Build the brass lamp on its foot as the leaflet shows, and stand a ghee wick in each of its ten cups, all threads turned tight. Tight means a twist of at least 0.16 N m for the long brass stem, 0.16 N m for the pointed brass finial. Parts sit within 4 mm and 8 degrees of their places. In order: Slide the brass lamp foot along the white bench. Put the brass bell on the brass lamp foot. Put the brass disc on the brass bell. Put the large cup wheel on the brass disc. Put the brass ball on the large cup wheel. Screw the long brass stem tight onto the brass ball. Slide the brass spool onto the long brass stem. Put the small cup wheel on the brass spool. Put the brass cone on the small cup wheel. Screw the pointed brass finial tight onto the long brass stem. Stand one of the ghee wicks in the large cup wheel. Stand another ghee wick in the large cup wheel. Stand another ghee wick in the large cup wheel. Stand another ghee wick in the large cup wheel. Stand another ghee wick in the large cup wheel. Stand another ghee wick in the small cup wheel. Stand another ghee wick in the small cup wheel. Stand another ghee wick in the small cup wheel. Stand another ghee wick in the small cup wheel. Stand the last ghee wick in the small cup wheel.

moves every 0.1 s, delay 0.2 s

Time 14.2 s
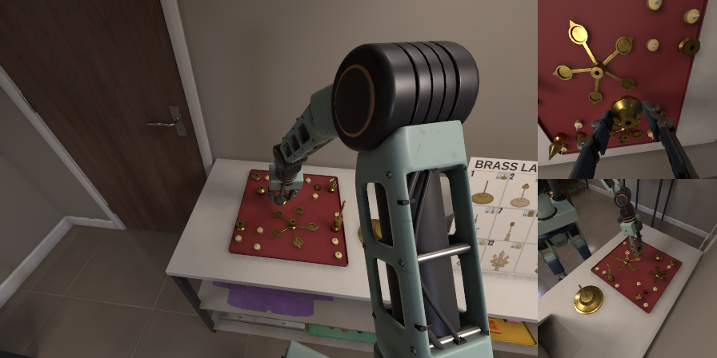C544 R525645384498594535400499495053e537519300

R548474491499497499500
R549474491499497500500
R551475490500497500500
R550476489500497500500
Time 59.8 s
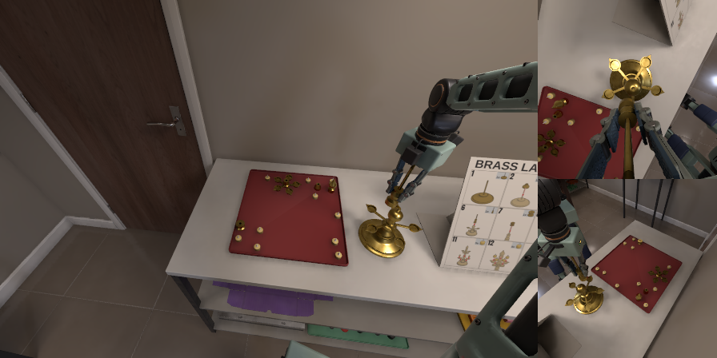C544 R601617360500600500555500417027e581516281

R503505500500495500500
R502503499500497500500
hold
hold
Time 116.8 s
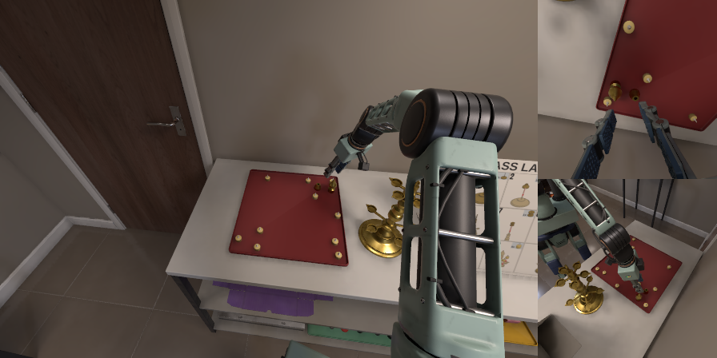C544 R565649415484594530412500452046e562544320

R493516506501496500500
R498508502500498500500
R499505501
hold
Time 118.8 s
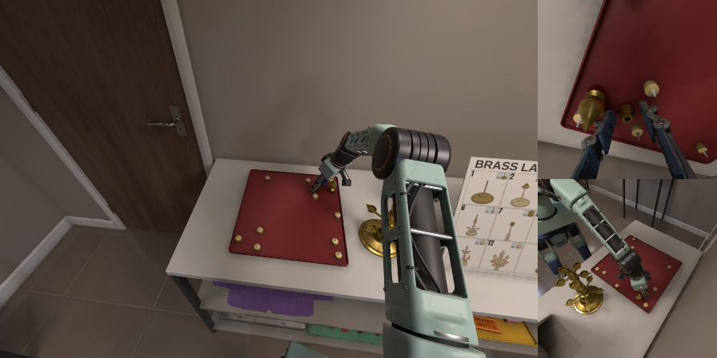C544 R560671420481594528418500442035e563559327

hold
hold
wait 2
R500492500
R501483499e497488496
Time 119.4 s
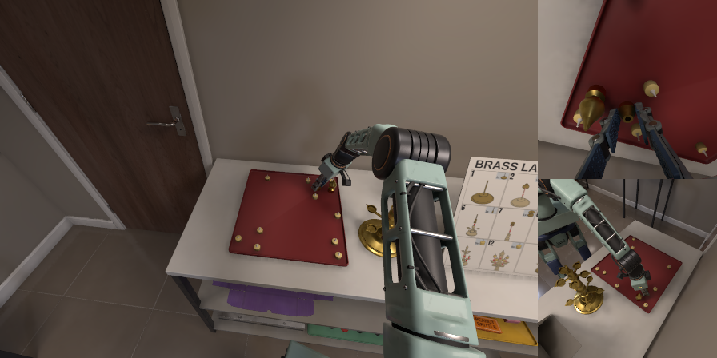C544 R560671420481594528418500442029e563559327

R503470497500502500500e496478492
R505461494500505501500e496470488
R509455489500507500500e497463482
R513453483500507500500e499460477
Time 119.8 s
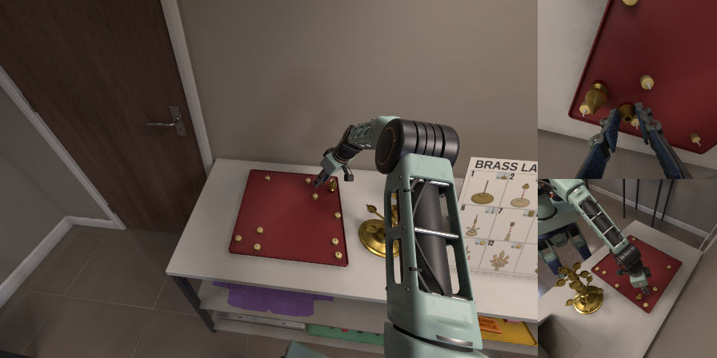C544 R561660418482594529416500445029e561551323

R518454478500508500500
R520457475499508500500
R521459473499507500500
R522460472499507500500
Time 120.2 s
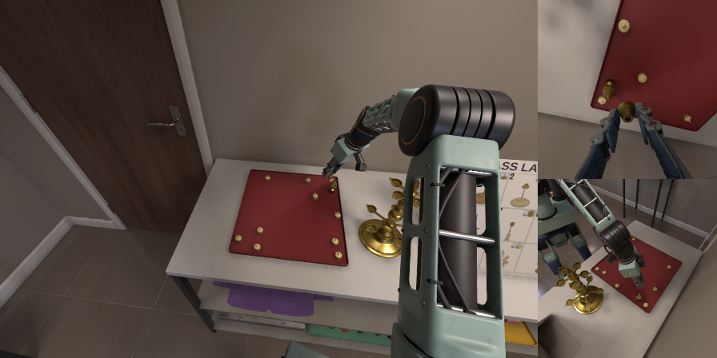C544 R567640409485594532410501456029e561533312

R524462471499508500500
R524463470499508500500
R524464469499507500500
R525465469500507500500
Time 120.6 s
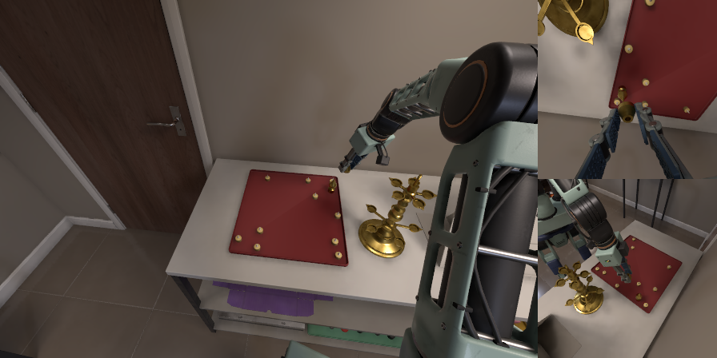C544 R577623396489594533406501467029e561519298

R526466469500508500500
R525466468499508500500
R525466468499508500500
R526467467499508500500
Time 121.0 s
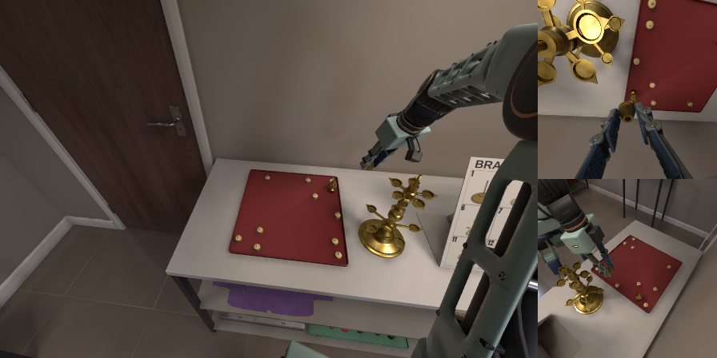C544 R588608382493594534402501478029e560510284

R527467467499507500500
R527469467500507500500
R525475470500507500500
R521482474499506500500
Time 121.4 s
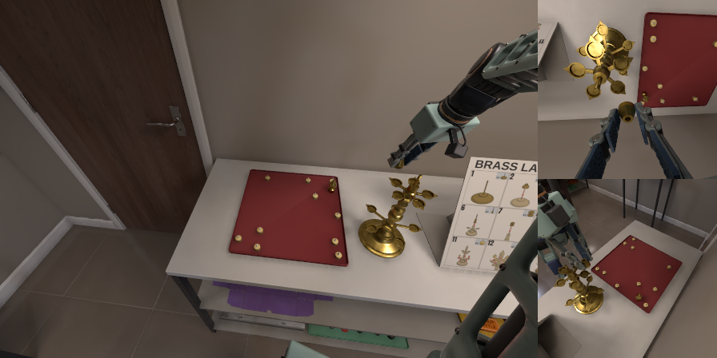C544 R599594367497594535401500489029e558504271

R514492483
R507500491500502500500
R503503496
R502502498500501500500
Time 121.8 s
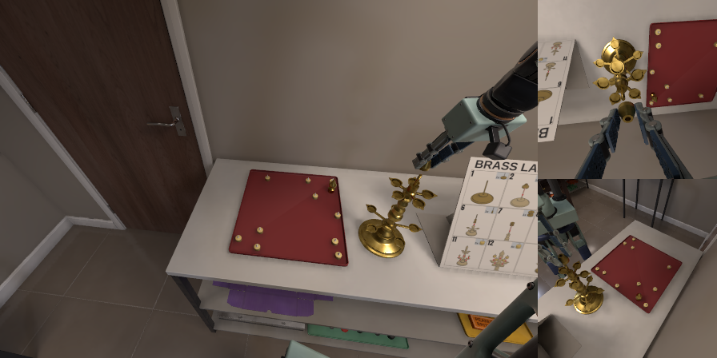C544 R605589359499594535400500495029e557502266

hold
hold
hold
hold
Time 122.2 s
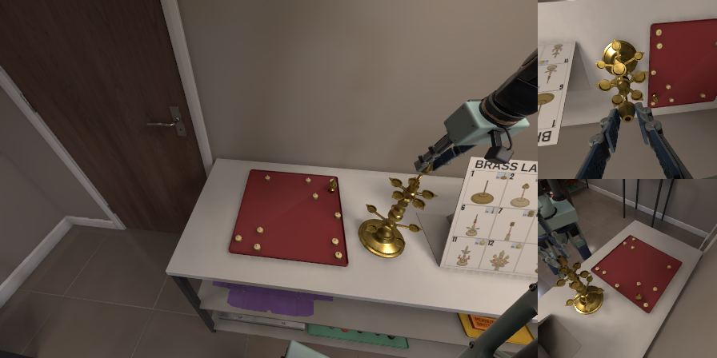C544 R606590358499594535400500496029e557502266

R500503499
R500507499
R500508500
R500507500
R500508500
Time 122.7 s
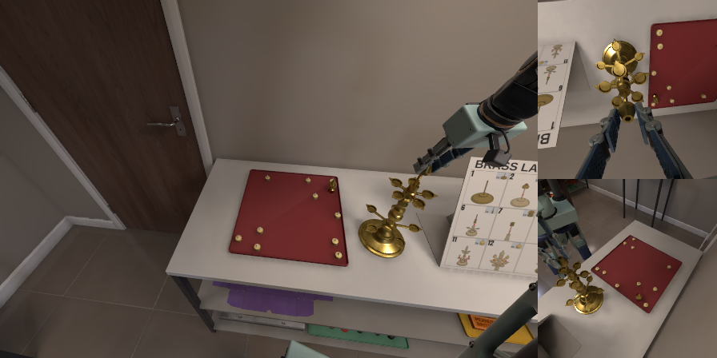C544 R606592358499594535400500496029e557502266

R500509500
R499514500
R500519500
R500520500
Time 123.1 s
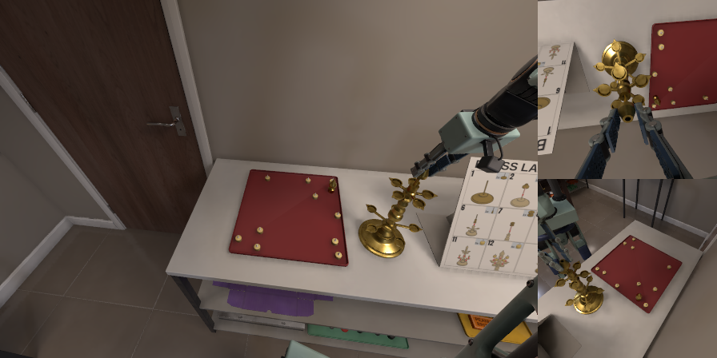C544 R605597358499594534400500496029e558503267

R500516500
R500510499
R500505499499500500514
hold
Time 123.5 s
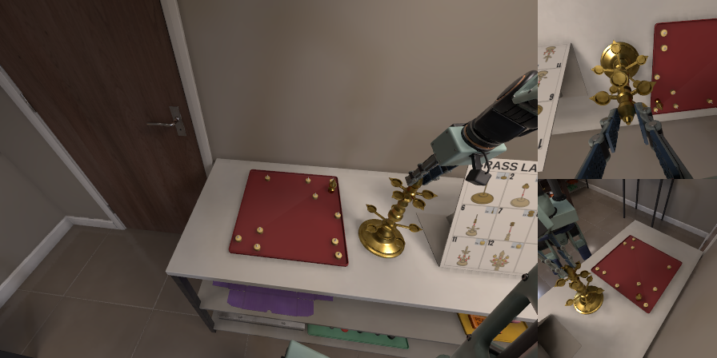C544 R605604358499594535400500496029e559504269

hold
hold
hold
hold
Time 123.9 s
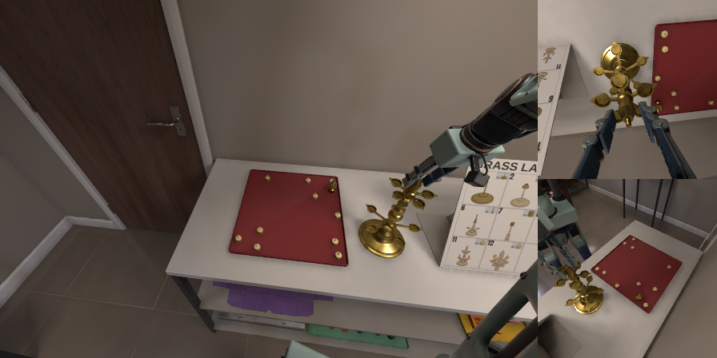C544 R605605358499594534400500496043e559504270

R500491500
R500482501
R497478504500498500500
R493482511499496500500
R487493523498495500500
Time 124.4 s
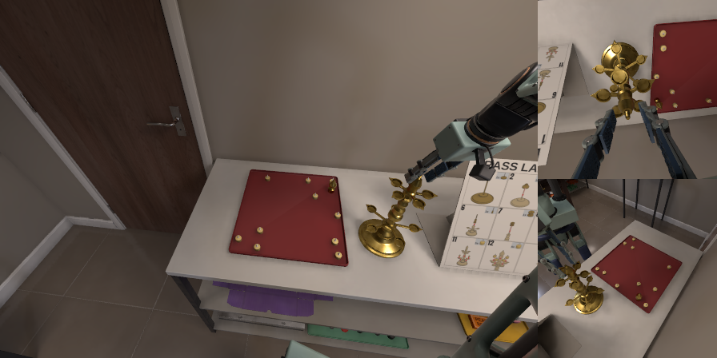C544 R605598359498594534400500495043e558503268

R480506534497494499500
R477519540497492499500
R475526541498491500503
R475530541498491500500
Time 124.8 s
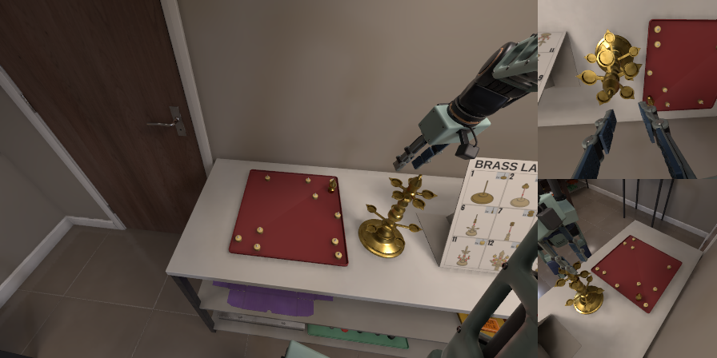C544 R598599372496595530401501486043e560507278

R476531540498492499500e500523540
R476532540498492499500e498526540
R477534539498491499500
R478535538498491499500
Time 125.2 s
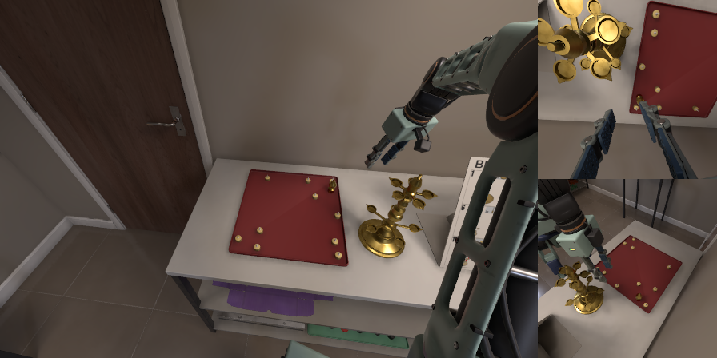C544 R586615392493597524404500471046e561518296

R479537536498491499500
R479540535499492499500
R481541533499492499503
R485542527499492498500
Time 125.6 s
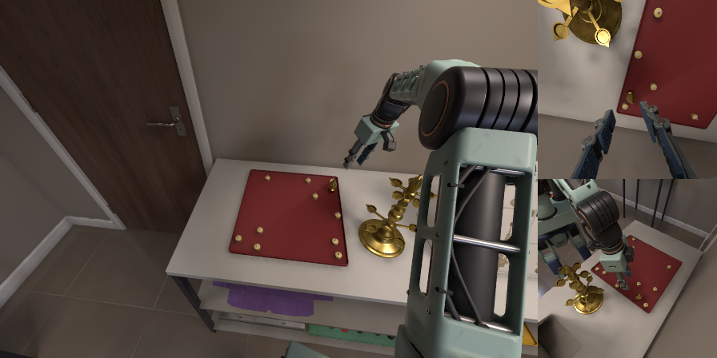C544 R578629406491598519408500460046e561534313

R488542521499492498500
R493532512499494499500
R498520505500497500500
R500509501501499500500
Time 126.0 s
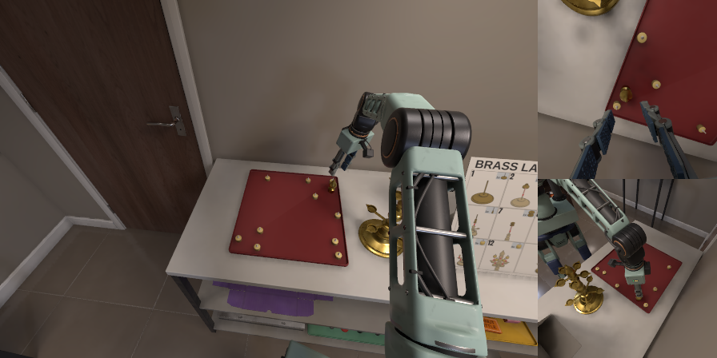C544 R573646415492599515413500450049e560551323

R500505500
hold
hold
hold
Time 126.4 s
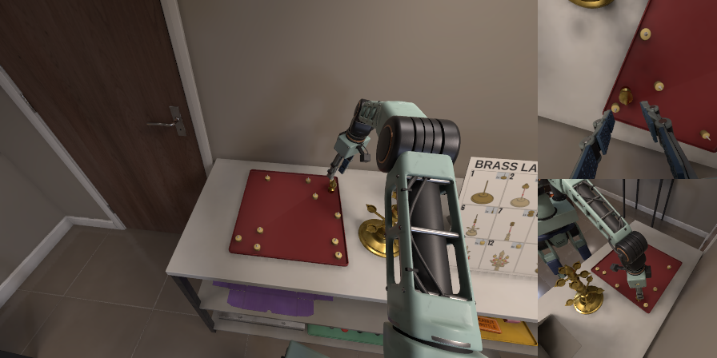C544 R573649416491598516414500449049e561552324

R500506500
R500513500
R500521500
R500524500
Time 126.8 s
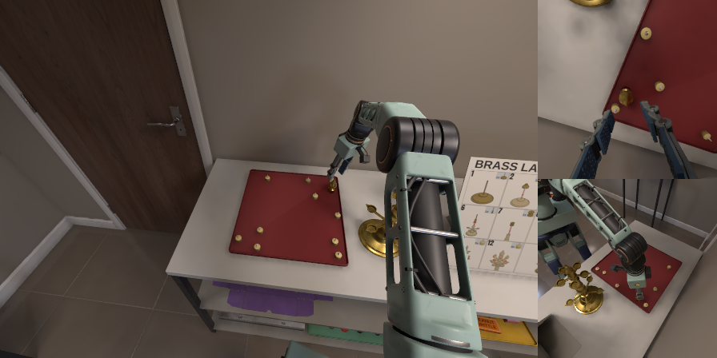C544 R573652416491598516414500449049e561553325

R500524500
R501521500
R501517500
R500513500
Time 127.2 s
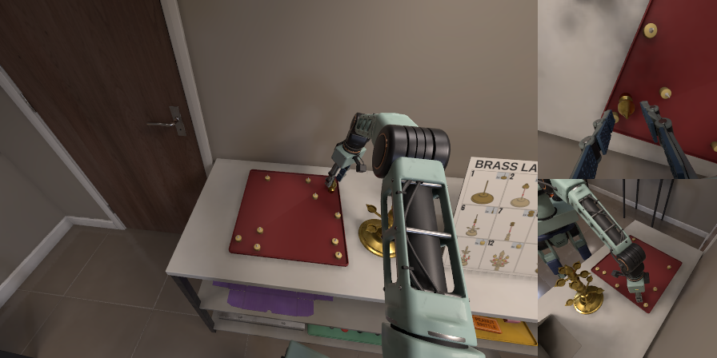C544 R573662416491598516414500449049e561558327

R500508500
R500504500
hold
R500500500500499500460
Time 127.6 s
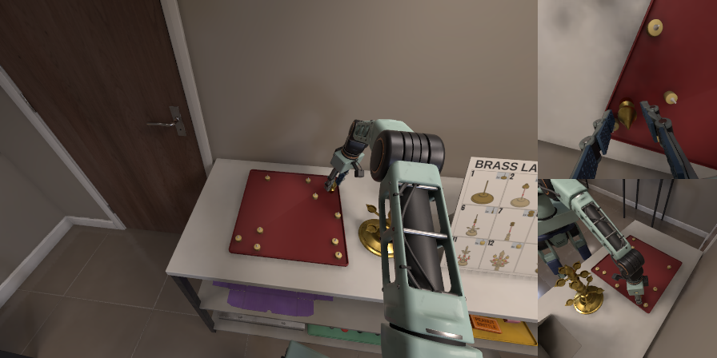C544 R573666416491598516414500449049e562561327

R500499500500499500460
R500500500500500500460
R500500500500500500464
hold
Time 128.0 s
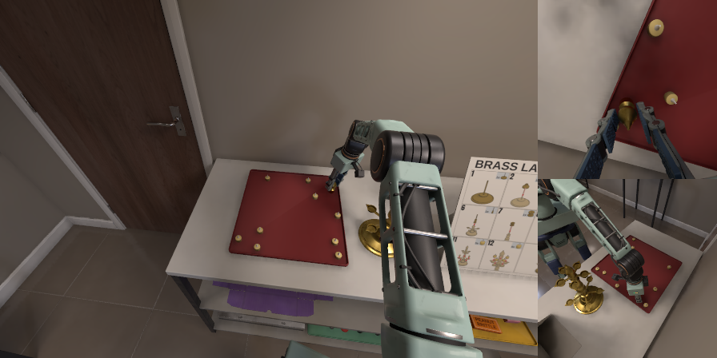C544 R573666416491598516414500449030e562561327

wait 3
R500492500
R500483500
R500472500
R500467499500499500500
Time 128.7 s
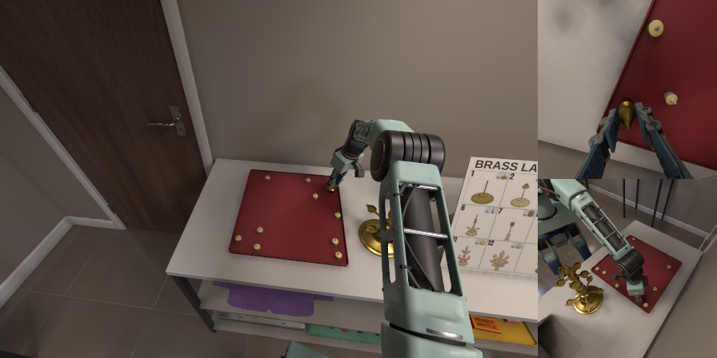C544 R573664416491598516414500449029e562559326

R501465498500493500500
R503464496500486500500
R506459491500479500500
R509454484499475500500
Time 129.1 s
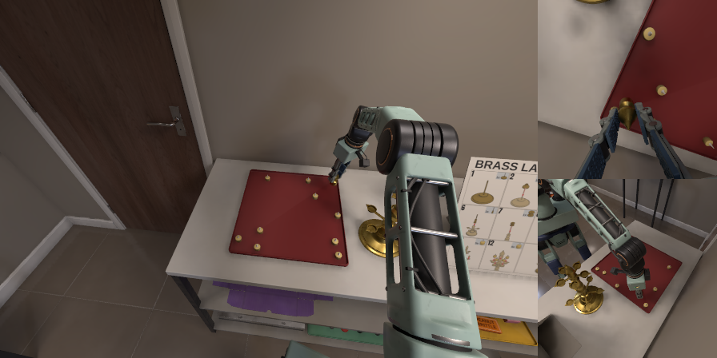C544 R574650415490598515418501442029e563551323

R513453478499473500500
R516454475500473500500
R517456471500473500500e510475482
R518457469500472500500
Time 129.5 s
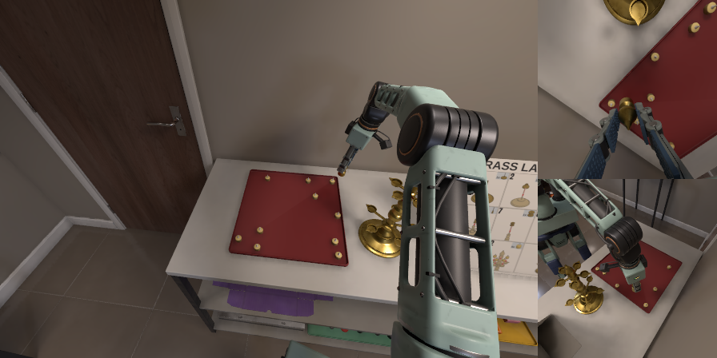C544 R578631408486599510445501416029e568541316

R519460468499472500500
R521461467499473500500
R521463466499473500500
R521463465499472500500
